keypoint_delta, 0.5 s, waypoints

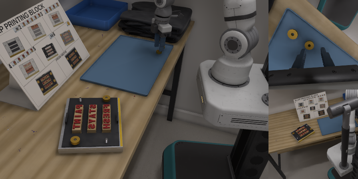R 145 607 1183, 0 100 -1, 38 -1 -93, 39. Camera 655, 3 59 81, 100 -5 0

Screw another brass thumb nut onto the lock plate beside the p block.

R505511512497499501503500504
